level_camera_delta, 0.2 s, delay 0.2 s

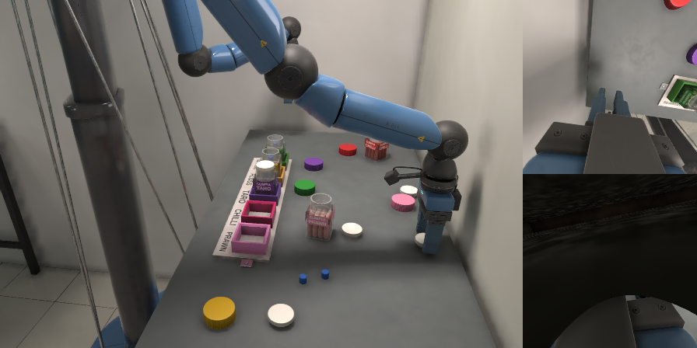R 340 523 714, 0 100 0, -16 0 -99, 64. L 82 398 1344, 0 100 0, -16 0 -99, 18. Base. Camera 541, -1 45 89, 100 2 0

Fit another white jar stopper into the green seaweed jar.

R499499500500500500466 L500500500 B500500500
